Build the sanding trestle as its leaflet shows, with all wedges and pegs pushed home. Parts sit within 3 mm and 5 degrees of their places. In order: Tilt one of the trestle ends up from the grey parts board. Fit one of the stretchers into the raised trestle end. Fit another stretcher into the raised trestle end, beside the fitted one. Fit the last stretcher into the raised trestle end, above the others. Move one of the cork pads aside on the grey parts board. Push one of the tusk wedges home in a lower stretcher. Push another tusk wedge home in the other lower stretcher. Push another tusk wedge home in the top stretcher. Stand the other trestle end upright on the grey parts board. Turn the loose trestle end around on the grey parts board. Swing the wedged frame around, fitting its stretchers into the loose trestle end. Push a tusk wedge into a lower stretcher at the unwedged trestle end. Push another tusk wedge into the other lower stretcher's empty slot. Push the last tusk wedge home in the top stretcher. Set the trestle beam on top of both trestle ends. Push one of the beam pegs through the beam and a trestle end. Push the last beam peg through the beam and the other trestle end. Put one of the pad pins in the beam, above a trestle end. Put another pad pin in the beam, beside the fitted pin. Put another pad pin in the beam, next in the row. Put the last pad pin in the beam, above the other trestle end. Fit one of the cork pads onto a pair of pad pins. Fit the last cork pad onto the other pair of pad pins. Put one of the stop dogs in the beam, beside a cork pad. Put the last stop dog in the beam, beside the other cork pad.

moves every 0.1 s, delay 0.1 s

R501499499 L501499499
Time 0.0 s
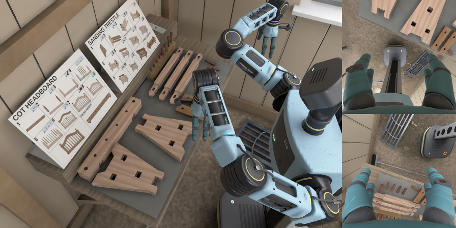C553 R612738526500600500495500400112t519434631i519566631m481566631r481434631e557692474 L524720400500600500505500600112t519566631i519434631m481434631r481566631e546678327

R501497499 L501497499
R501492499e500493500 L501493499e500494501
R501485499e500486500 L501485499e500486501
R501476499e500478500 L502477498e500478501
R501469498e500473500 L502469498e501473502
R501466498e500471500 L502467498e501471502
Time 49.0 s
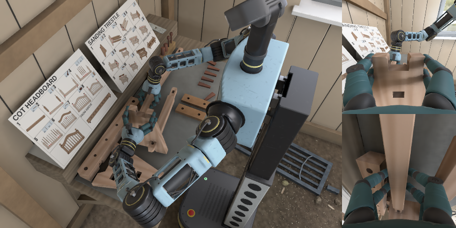C553 R470782474476595482595519473030t518477630i519523631m481521631r481475630e556728506 L468740423527497596596501473094t518553632i519444633m481439632r481558632e481697315

L500508497504500498500
L500508499
hold
hold
hold
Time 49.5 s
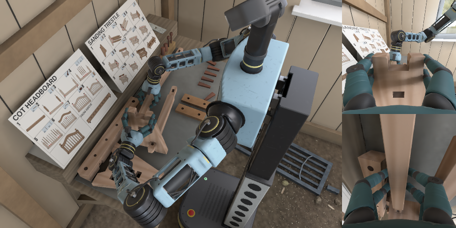C553 R470781473477596485595519474030t518477630i519523631m481521630r481475630e555728506 L468740422527494596596501473094t518553632i519444633m481439632r481558632e482698315

R497499491
R495499483
R492499473500499502500
R491498468
R491499468
R492498473
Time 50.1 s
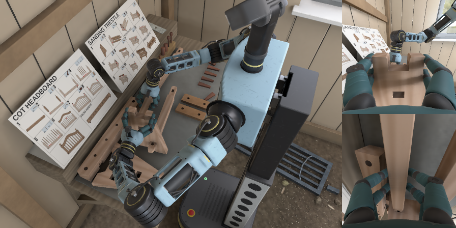C553 R468781467477596485595519474030t518477630i519523631m481521630r481475630e551729502 L468740422527495596596501473094t518553632i519444633m481439632r481558632e482698315

R495498481
hold
hold
hold
hold
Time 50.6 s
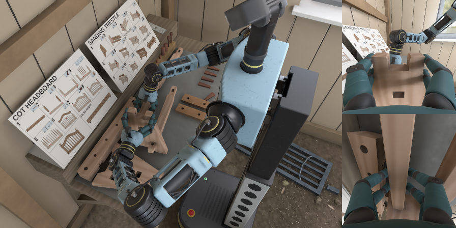C553 R466781462476596485595519474030t518477630i519523631m481521630r481475630e550729500 L468740422527494596596501473094t518553632i519444633m481439632r481558632e482698315

R499499497t500523491i500464482m500465482r500534484
Rt500508498i500486496m500487496r500513497
Rt500499500i500501500m500501500r500499500
Rt500497500i500503500m500503500r500497500
Rt500496500i500505500m500505500r500496500
R501500501t500491501i500510500m500512500r500492500
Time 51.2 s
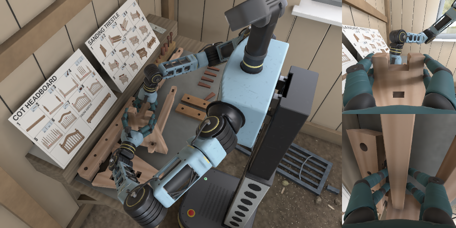C553 R466781461476596485595520475036t518474630i519526631m481524631r481472631e549729500 L468740422527494596596501473094t518553632i519444633m481439632r481558632e482698315

Ri500508500m500510500
Rt500495501i500505500r500496500
Rt500499500r500499500
Rm500501500
R500497501
R501478502e498497502
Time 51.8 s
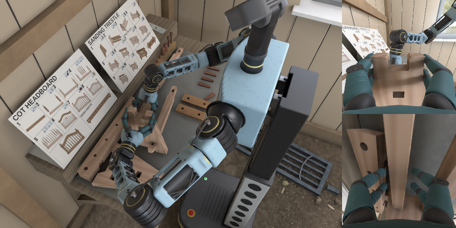C553 R466781461475596485595520475051t518466631i519534631m481534631r481466631e550729500 L468740422527494596596501473094t518553632i519444633m481439632r481558632e482698315

R502458507e498493508
R508455524500501500500
R514466542501502500500
R520483558500503500500
R523495567500504499500
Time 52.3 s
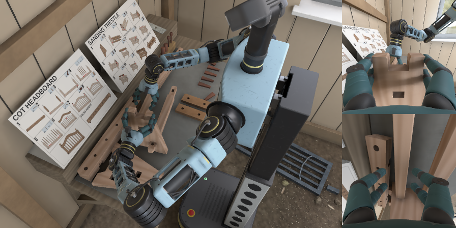C553 R469768468475596486594521474051t518466631i519534631m481534631r481466631e554726507 L468740422527494596596501473094t518553632i519444633m481439632r481558632e482698315

R524502572500505499500
R524505573500505499500
R524505573501504500500
R524505572501504500500
R524505572501504500500
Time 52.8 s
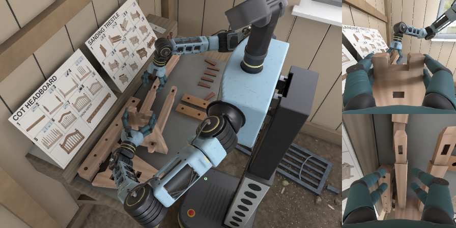C553 R478769496474596487592521468051t518466631i519534631m481534631r481466631e568721518 L468740422527494596596501473094t518553632i519444633m481439632r481558632e482698315

R524506572500505500500
R524506573500505500500
R524506573500505500500
R524506572501505500500e518488509
R523508570501504500500e513491506
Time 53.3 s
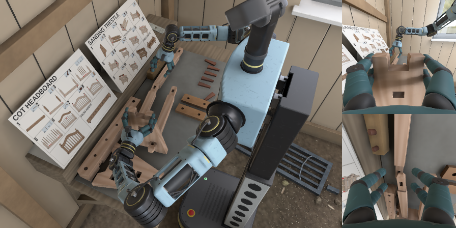C553 R487771524473596488590521462051t518466631i519534631m481534631r481466631e578715524 L468740422527494596596501473094t518553632i519444633m481439632r481558632e481698315

R520517560501504500500
R516525548
R510523530
hold
R502507505
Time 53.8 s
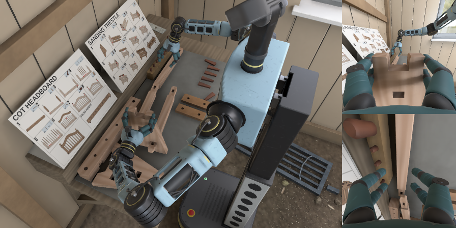C553 R493778544473596489589521459051t518466631i519534631m481534631r481466631e579714524 L468740422527494596596501473094t518553632i519444633m481439632r481558632e481698315

hold
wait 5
R499499499
hold
hold
hold
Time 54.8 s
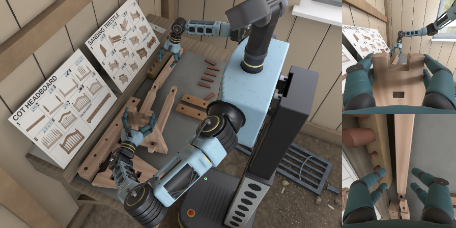C553 R493779545473596490589521459051t518466631i519534631m481534631r481466631e579715524 L468740422527494596596501473094t518553632i519444633m481439632r481558632e481698315

R501511499500501500500
R502522500
R502530500499501500500
R501531500
R500531499
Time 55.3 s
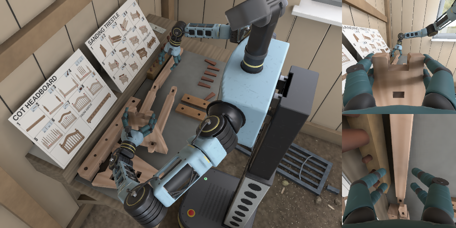C553 R494785545473596490588521458051t518466631i519534631m481534631r481466631e578716523 L468740422527494596596501473094t518553632i519444633m481439632r481558632e481698315

R500529499
R500522499
hold
hold
hold
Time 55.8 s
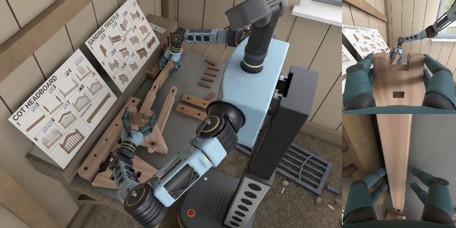C553 R494794545473596489588521458051t518466631i519534631m481534631r481466631e575720521 L468740422527494596596501473094t518553632i519444633m481439632r481558632e481698315

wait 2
Rt500505500i500495500m500495500r500505500
hold
Rt500505500i500495500m500495500
Rt500505500i500495500m500495500r500505500
Rt500505500i500495500m500495500r500505500
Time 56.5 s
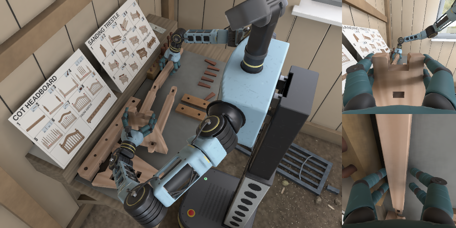C553 R494794545473596490588521458042t518471631i519529631m481529631r481470631e575720521 L468740422527494596596501473094t518553632i519444633m481439632r481558632e481698315

Rt500499500i500495500m500495500r500500501
Rt500498500i500495500m500495500r500498500
Ri500499500m500495500
Rm500495500
Ri500501500m500498500
Rt500512497i500481494m500483494r500519495
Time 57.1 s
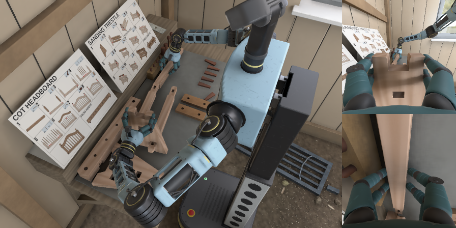C553 R494794545473596490588521458037t518472631i519525631m481522631r481470631e576720521 L468740422527494596596501473094t518553632i519444633m481439632r481558632e481698315

Rt500524491i500464483m500467483r500537485
Rt500532485i500455471m500456471r500547474
Rt500530486i500456472r500545475
R508499496t500529487r500543476
R523498490
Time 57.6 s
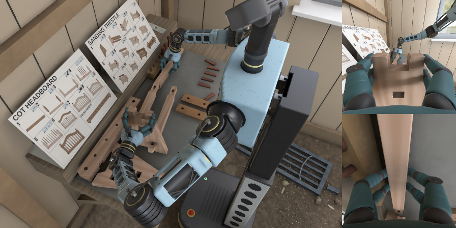C553 R494794545473596489588521458030t518476629i519522631m481520631r481475630e575720521 L468740422527494596596501473094t518553632i519444633m481439632r481558632e481698315

R535494484
R540488481
R533476483
R521461488
R510450492
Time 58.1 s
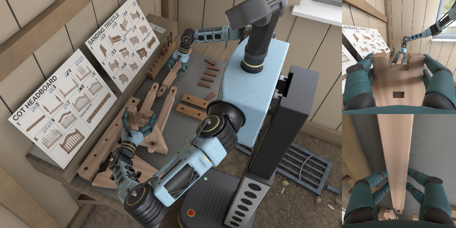C553 R507788539472596490588521458030t518476629i519522631m481520631r481475630e592713524 L468740422527494596596501473094t518553632i519444633m481439632r481558632e481698315

R503444495
R496447486499498499500
R488454471499497500500
R481463455499496500500
R477470444500495500500
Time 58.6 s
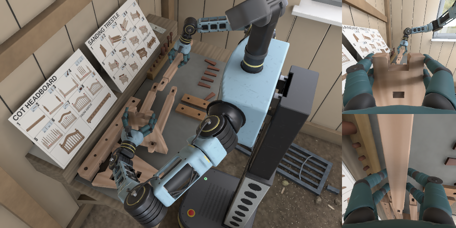C553 R506771534473596490589521459030t518476629i519522631m481520631r481475630e595705528 L468740422527494596596501473094t518553632i519444633m481439632r481558632e481698315

R475475438500494500500
R474478436499494500500
R474478435499494500500
R474479435499494500500
R474479435499494500500
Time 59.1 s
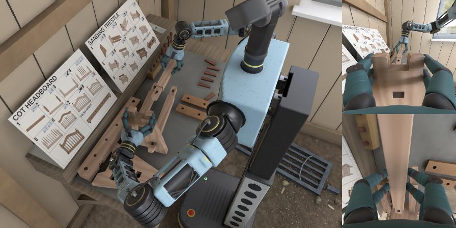C553 R495761507474596487592521466030t518476629i519522631m481520631r481475630e585712526 L468740422527494596596501473094t518553632i519444633m481439632r481558632e481698315

R473479435499494500500
R475484437e457524481
R477493439500496501500
R482500451
R489502468
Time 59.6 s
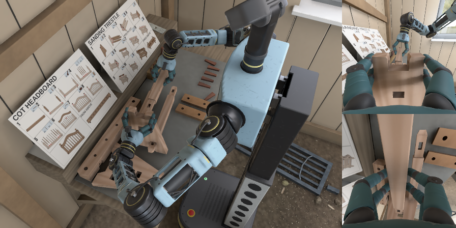C553 R486756484475596486594521472030t518476629i519522631m481520631r481475630e569721519 L468740422527494596596501473094t518553632i519444633m481439632r481558632e481698315

hold
hold
hold
Rt500528488i500456471m500457470
hold
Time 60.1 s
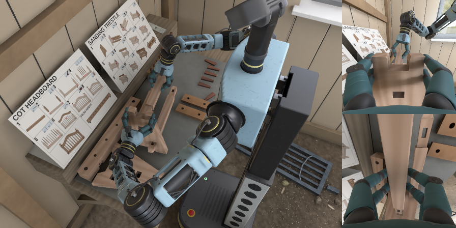C553 R484757480474596485594521472030t518476629i519522631m481520631r481475630e567722517 L468740422527494596596501473094t518553632i519444633m481439632r481558632e481698315

R500501498499499499500
R499502494498499498500
R498503489497499497500
R496502485498499498500
R495500483
R495499482
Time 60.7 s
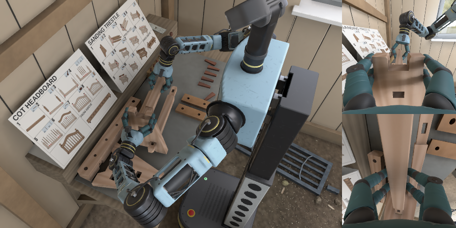C553 R484758477477596483595518473030t518476629i519522631m481520631r481475630e565723516 L468740422527494596596501473094t518553632i519444633m481439632r481558632e481698315

R495499481
R495499481
R496499483
hold
hold
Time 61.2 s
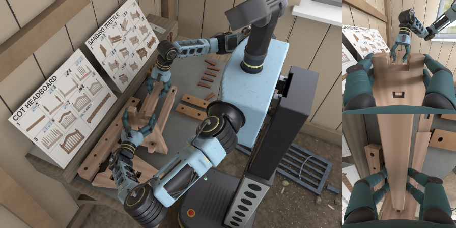C553 R482758470477596483595518473030t518476629i519522631m481520630r481475630e560724512 L468740422527494596596501473094t518553632i519444633m481439632r481558632e482698315

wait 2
R500499499
hold
R498499495
R496498488500499501500
R493498481
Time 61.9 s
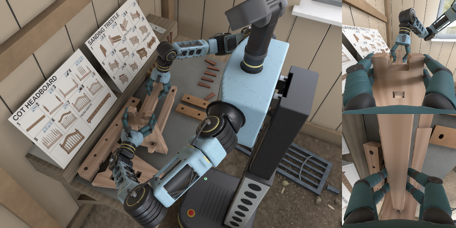C553 R481758468477596483595517473030t519476629i519522631m481520630r481475630e559725512 L468740422527494596596501473094t518553632i519444633m481439632r481558632e482698315

R492498475501499501500
R492498473
R493498475
R495499481
hold
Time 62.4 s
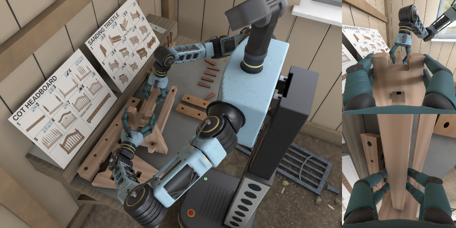C553 R479757460477596484595518474030t519476630i519522631m481520630r481475630e553726507 L468740422527494596596501473094t518553632i519444633m481439632r481558632e482698315

R499499494
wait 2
Rt500521493i500464481m500465481r500535484
Rt500507499i500487496m500487496r500513497
R500500498t500499500i500501500m500501500r500499500
R500500498t500497500i500503500m500503500r500497500
